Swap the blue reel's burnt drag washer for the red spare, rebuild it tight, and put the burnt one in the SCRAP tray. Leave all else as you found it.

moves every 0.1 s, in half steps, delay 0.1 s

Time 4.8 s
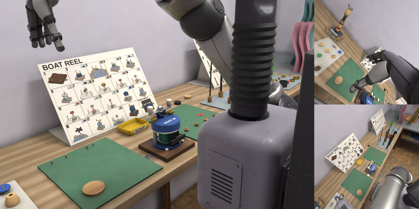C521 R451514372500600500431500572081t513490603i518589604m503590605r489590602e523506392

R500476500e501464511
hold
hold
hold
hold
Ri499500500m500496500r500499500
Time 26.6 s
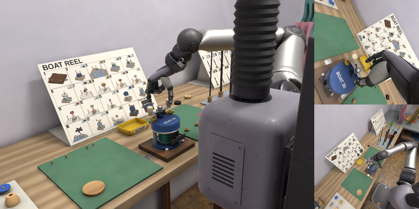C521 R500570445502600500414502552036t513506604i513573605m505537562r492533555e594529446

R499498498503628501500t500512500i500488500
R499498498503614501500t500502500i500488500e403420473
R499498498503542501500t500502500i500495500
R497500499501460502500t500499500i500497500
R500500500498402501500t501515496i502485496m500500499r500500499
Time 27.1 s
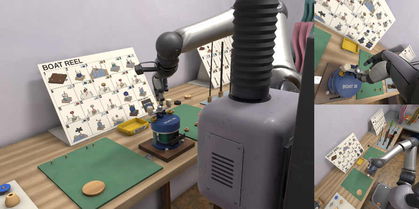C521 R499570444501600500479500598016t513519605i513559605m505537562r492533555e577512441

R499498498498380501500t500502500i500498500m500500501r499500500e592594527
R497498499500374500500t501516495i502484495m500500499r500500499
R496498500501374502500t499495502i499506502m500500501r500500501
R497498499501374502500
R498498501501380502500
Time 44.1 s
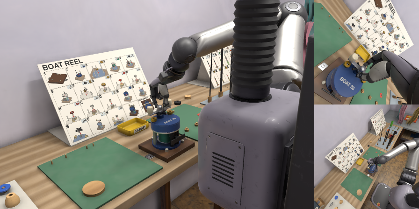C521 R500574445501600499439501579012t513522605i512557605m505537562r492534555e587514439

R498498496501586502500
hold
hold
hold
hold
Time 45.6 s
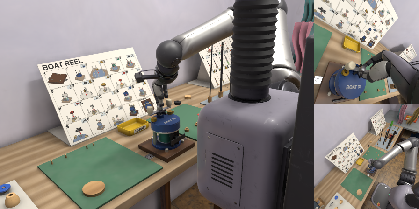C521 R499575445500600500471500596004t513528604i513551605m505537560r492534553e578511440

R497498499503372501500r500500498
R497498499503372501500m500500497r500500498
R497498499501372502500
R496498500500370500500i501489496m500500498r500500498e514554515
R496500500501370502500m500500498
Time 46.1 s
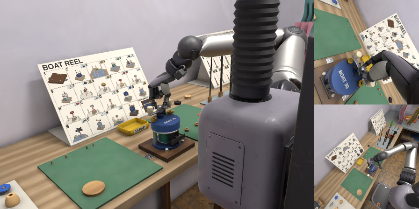C521 R500574445501600500405501532003t513528604i514551605m505537556r492534550e596532447

R496498500501370502500
R496498497501370502500m500501498r500501498
R496498497500370500500
R496498497498370501500
R498498496498370501500
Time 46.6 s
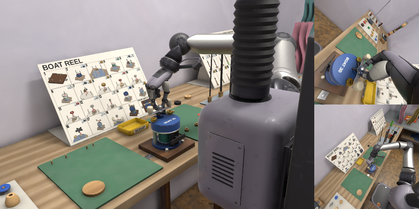C521 R499574445501600501420501440004t514528604i513551605m506538553r492535548e588535451

R498498496498370501500r499501499
R498500496500370500500
R498500496500370500500e396494508
R500498496500370500500
R500498496500370500500
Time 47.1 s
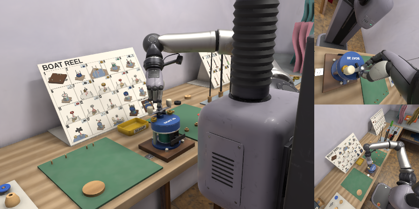C521 R499574445500600500505500400004t514528604i513551605m506538553r491536546e567532455

R500498496502372499500e419462476
R500498496502372499500e431438461
R501498497502378499500
R501498497502414499500t498510497
R502498499502456499500
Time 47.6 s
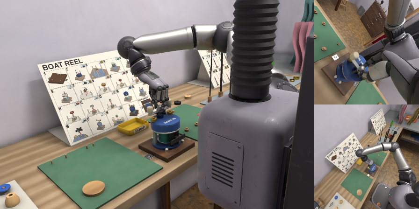C521 R499574444499600499585500447004t514528604i513551605m506538553r491536546e550525450

hold
R500498500502496499500t500506498i501493498
Rt501503499i501496499r501500501
Rm500499502r501499502
Rt501503499i501497499m500500501
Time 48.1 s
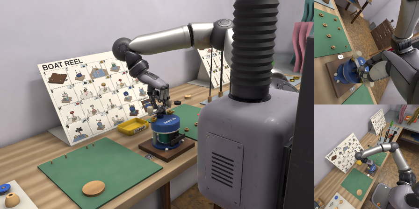C521 R499574444500600500594500465004t511528604i513551605m506538553r491536546e548524449

Rt500501500i500499500r499500500
Rt499500500i499500500m500501499r499501498
Rt500498500i500502500
Rt500497500i500503500m500500499
Rt500497500
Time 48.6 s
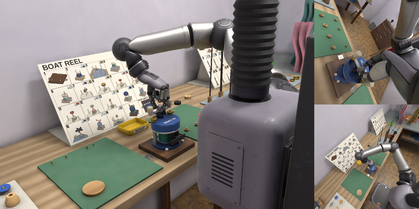C521 R499574444500600500594500465006t511527604i513553605m506538553r491536546e548524449

Rt500497500m500499501r500499501
Rt501498500i500501500m500499504r500499504
Ri500501500m500500504r500500505
Rt501499500m500500503r501500506
R501500497500508500500m500498504r501499505
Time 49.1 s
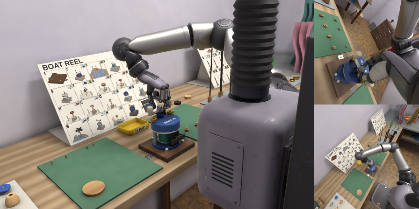C521 R499574444500600500594500465011t512523604i513556606m506537556r491536550e548524449

R499500498500544500500m500498504
R499498498500584500500r500499503
R500498500502614499500
R500498500500626500500m500501501
R499498498500628500500
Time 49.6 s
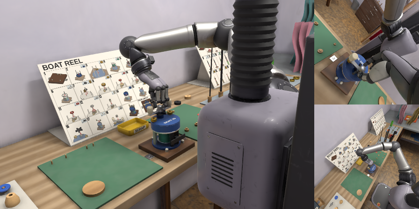C521 R499574444500600501566500425011t512523604i513556606m506535561r492534555e552524450

R497498499500628500500m500501501
R497498499500628500500m500501501
R500498500500628500500
R500498500498628501500
R499498498498628501500
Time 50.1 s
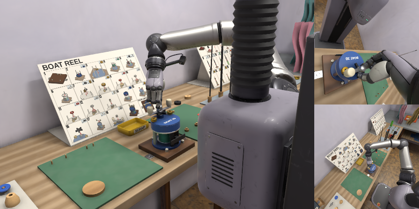C521 R499575445501600501475501403011t512523604i513556606m506537562r492534556e570524451

R499498498500628500500
R499498498500628500500e591496463
R501498497501626502500e579502465
R499496498499622503500e560484459
R498496496499614503500e538474461
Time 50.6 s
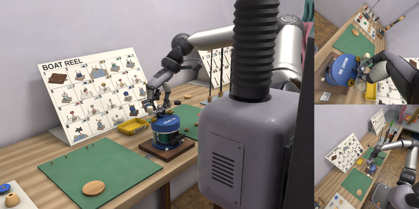C521 R499575445501600501406502466012t512522604i513556606m506537562r492534556e591523444

R498496496501604502500e520478472
R498498496501600502500e505484484
R500498500500606500500e486474489
R500498500500614500500e464468496
R500498500501620502500e441468507
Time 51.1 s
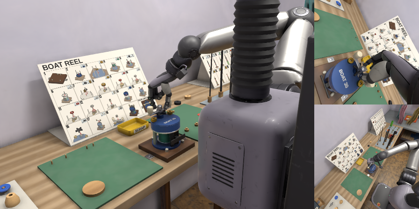C521 R500574445501600500410501544012t512522604i513556606m506537562r492534556e595518438

R498498501502626504500e420474518
R498498501502628504500e398464511
R497498499503622501500
R498498496503586501500
hold
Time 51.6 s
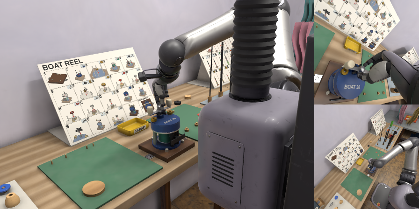C521 R500574445500600500480500598012t512522604i513556606m506537562r492534556e578510439

R501498497500514500500
hold
R499500498
R497500499500500500500t500503500i500495500
Rt500504500
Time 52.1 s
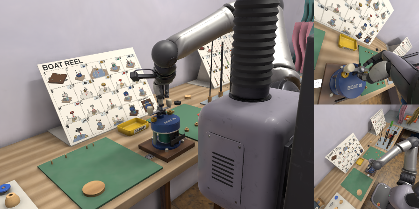C521 R500574445500600500492500600011t512523604i513556606m506537562r492534556e572507437

Ri500494500
R499500498t500504501i500495500
Rt500499500i500498499
Rt501504499i501494498r500500499
R499500498500494500500t501508497i502490496m500500497r500500497e508510507
R499500498500458500500t501511496i502488496e543530519
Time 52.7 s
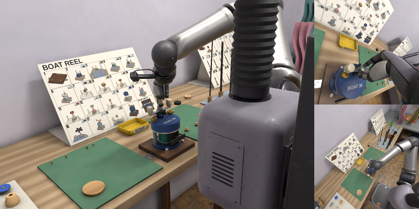C521 R500574445500600500492500600006t512525605i513551605m506537562r492534555e572507437

R496498497500416500500t501510497e583570541
R497498499498384501500t501510497m500500497r500500498e605602548
R497498499500374500500i502488496r500500498
R497498499501372502500t501509498i502489497m500500497r500500498
R496498497501372502500t501510497i502489496m500500497r500500498
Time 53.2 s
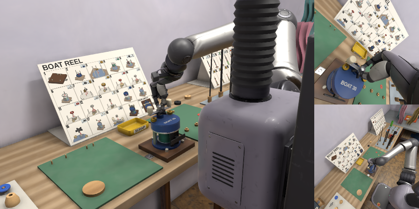C521 R500574445501600499438501578004t513527604i513550605m506537558r492534552e588521445

R496498497501372502500r500500498e543580514
R496498497501370502500i502488496m500500498r500500498
R497500499501370502500m500500498r500501498
R497498499501370502500
R496498497501370502500
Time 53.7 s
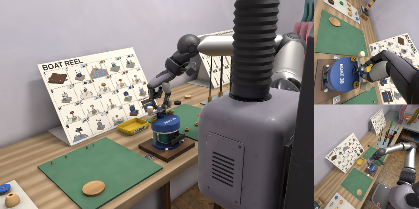C521 R499575445501600500400501493004t512527604i513550605m506537554r492534549e596536448

R498498496501370502500
R497498495499370503500m500501499r500501499
R499498494498370501500
R500498496498370501500
R500498496500372500500
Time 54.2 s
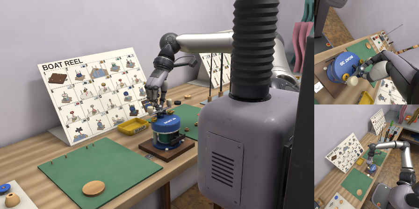C521 R499574445500600500450500414004t513527604i513550605m506538553r492536547e580534453

R500498496500372500500e396496508
R500498496500372500500t501507498i502490497
R501498497500370500500t500504499i501494498e411488491
R501498497500370500500t500503499i501495498m500499502r500500501e420460475
R501498497500372500500r500499502e431438461
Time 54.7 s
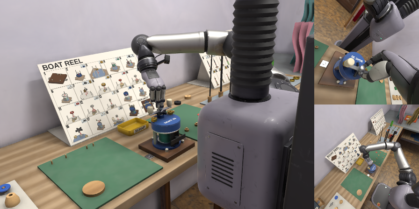C521 R499574444500600500543500410004t513527604i513550606m506538553r492536547e558532454

R501498497500380500500m499499503
R502498499502416499500i501493498
R500498500502456499500i501492498
Ri501493498
Rt499504499i501492498
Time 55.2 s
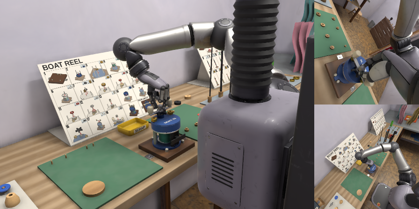C521 R499574444500600500593500464004t513527604i513551605m505537556r492535549e549523449

R498500501500500500500t500506498i502491497m500501499
Ri502489497m500501498r500501499
Rt501508498i502488496
Rt501508498i502487496r500501498
Rt500505499i501493498r500500499
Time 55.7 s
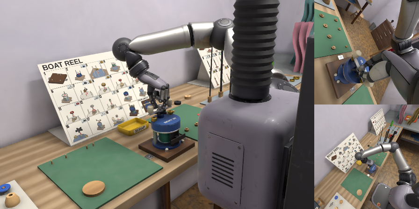C521 R499574444500600500594500466004t513528604i513550605m505538554r492536548e548523449

Rt500501500i501500500m500500501r500499501
Rt500499500i500502500
Rt500497500i500503500
R499500498t500496500i499502500
hold
Rt500499500
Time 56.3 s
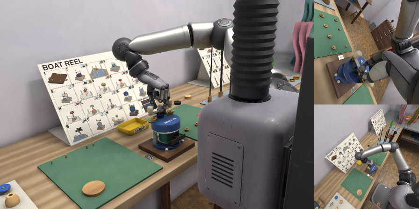C521 R499574444500600500594500465008t512525604i513554606m505538555r492535549e548523449

Ri500502499m500500501r500500501
Rt500499500m500498503r500499503
Rm500500503r500499504
R499498498500520500500m500500502r500499504
R499498498500560500500m500499503r500500504
R499498498500598500500t501499500m500499504r500500503
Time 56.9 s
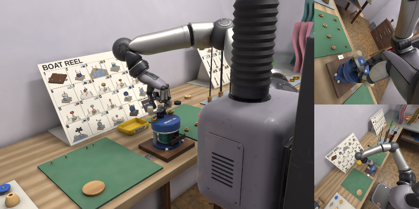C521 R499574444500600500593500463011t512523604i513557605m505537557r492534553e548524449

R499498498500620500500
R498498501500628500500
R498498501500628500500m500501502
R499498498500628500500
R499498498500628500500
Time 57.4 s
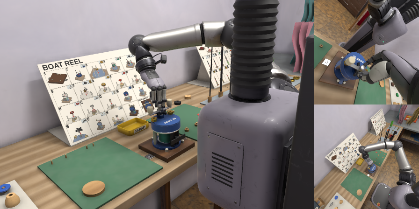C521 R499574444500600501534501406012t513522604i513557605m505536561r492534555e559524451

R499498498498628501500
R500498500498628501500
R500498500498628501500
R499498498500628500500
R499498498500626500500e586502466
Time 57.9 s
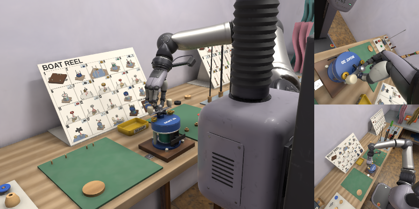C521 R499575445501600500441501419012t513522604i513557605m505537562r492534555e581523448

R499498498501624502500e572500466
R499498498499620503500e551480459
R498496496499612503500e531474464
R498496496498602501500e515480477
R499498498500602500500e498482487
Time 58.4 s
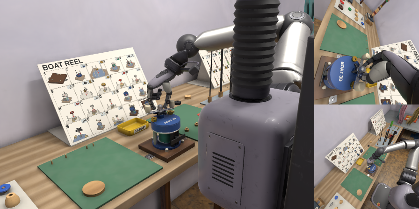C521 R499575445501600500400501498012t513522604i513557605m505537562r492534555e595520440

R500498500500608500500e478472491
R500498500503616501500e455466500
R499498498503622501500e432470512
R497498499503628501500e411470518
R497498499501630502500e392458503
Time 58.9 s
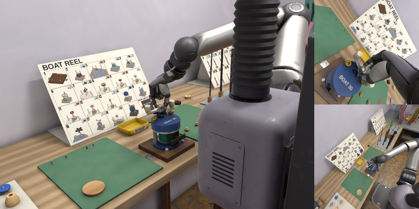C521 R500574445502600500430501572012t513522604i513557605m505537562r492534555e589514439

R497498499501610502500
R498498496503568501500
hold
hold
R500500500500502500500
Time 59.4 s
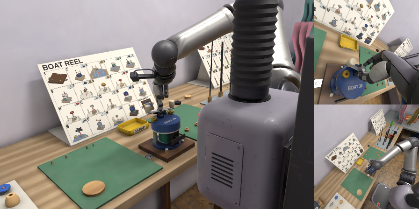C521 R499574445500600500491500600012t513522604i513557605m505537562r492534555e572507438

hold
hold
R499498498t500506501i500494501
R501498497t500501500i500499500
Rt500506499i501494498m500500498r500500499
Rt500504500i501494500m500499500r500499500
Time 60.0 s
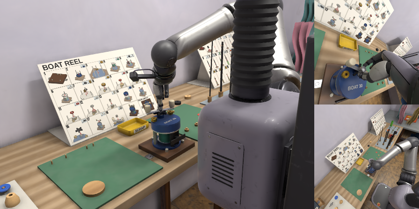C521 R500574445500600500492500600008t513525604i513554606m505537562r492534555e572507438

Rt500503500i500497500m500499500
R499498498500492500500t500499500i500501500m500500501
R499500498498456501500t500504498i500496497m500500499r500501499e545530518
R497500499498416501500t501508497i501492496m500500497r500500497e582574544
R500500500498386501500t501509497i501491497
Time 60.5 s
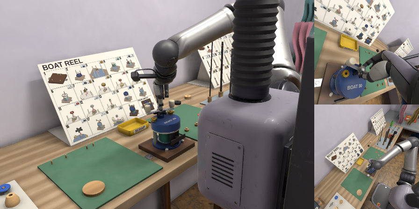C521 R500574445500600500485500599006t513526604i513553605m505536562r492533555e574508438

R500498500501376502500m500500497r500500498e606614541
R497496499503372501500m500500497r500500498
R497498499501372502500t499508498r500500498
R496498500501370502500m500500497r500500498
R496498500501370502500r500500498
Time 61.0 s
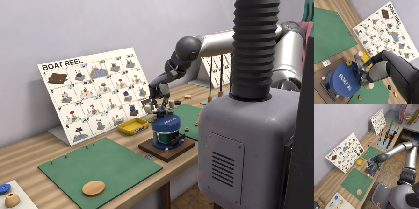C521 R500574445501600499413501549004t514528603i513551604m505536558r492534552e594530446

R496498500501370502500
R496498500501372502500i501492498m500500498r500501498
R496498500499372503500
R496498497499370503500
R496498497499370503500t499509497m500501498r500501498
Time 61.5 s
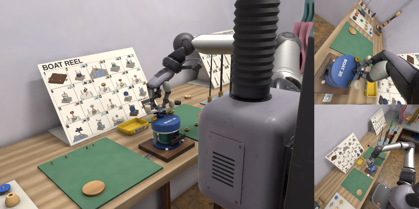C521 R499574445501600500410501456004t514527604i513551605m505536555r492534549e592535450

R496498497501368502500e401490525
R496498496500368500500t498510497i501491497
R497498495500368500500
R497498495500370500500
R499498494502370499500
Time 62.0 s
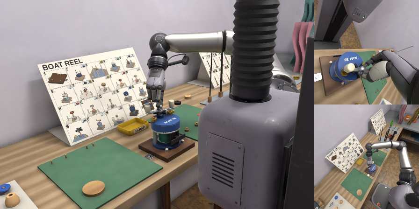C521 R499574445499600500486500401004t514528604i513551605m506537553r492535547e572533455

R499498494502370499500
R500498496504370498500e417462477
R500498496504370498500e427440463
R502498495503376496500
R503498496503412496500
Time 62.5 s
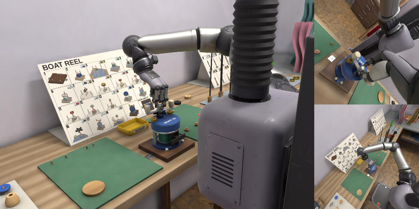C521 R499574444498600499573501432004t514528604i513551605m506537553r492535547e553527452

R501498497
hold
hold
hold
R501498497502498499500t498507498i501493498r500501500
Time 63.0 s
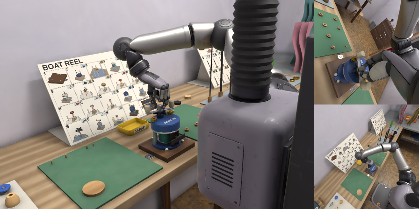C521 R499574444500600499593500464004t513528604i513551605m506537553r492535547e549524449

Rt499502499i500498499
Rt500499500i500501500r500499500
Rt500498500i500502500r500499500
Rt500498500i500503500
Ri500502500
R499498498500508500500i500501500
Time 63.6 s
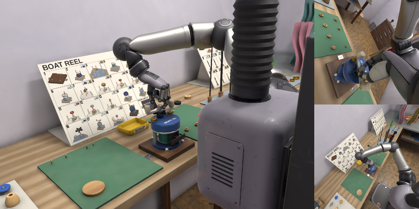C521 R499574444500600500594500465008t513525604i513553605m505537553r492535547e549524449

R499498498500544500500t500499500m500500501r500500501
R497498499500584500500t500498500i500501500m500499505r500499504
R499500498502614499500i500502500m500500506
R499498498500626500500i500502501m500499506r500499505
R499498498500628500500m500500503r500500505
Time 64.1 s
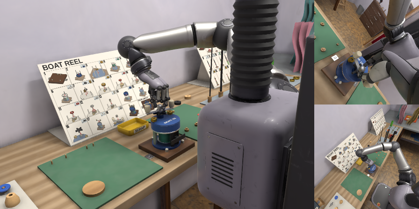C521 R499574444500600500573500431010t513523604i513555605m506537556r492534550e552524450

R498498501500628500500m500500502
R498498501499628498500m500500502r500500503
R500498500497628499500
R499498498498628501500m500500502
R499498498500628500500
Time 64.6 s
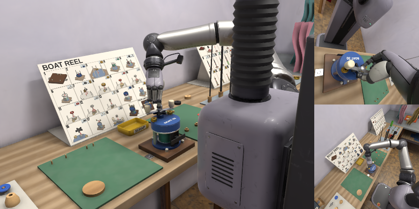C521 R499574445500600501484501401011t513523604i513556606m506536561r492534555e570524451

R499498498500628500500
R499498498500628500500e591496463
R499498498499626503500e579504467
R499496498499622503500e560486459
R499496498499614503500e539476462
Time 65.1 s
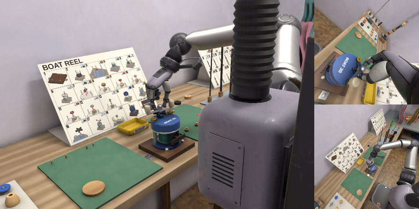C521 R499574445501600501410501457011t513523604i513556606m506536562r492534555e591523444

R498496496500604500500e520480474
R498498496500600500500e506484486
R500500500500606500500e487476488
R500498500501612502500e466468495
R500498500501620502500e442466505
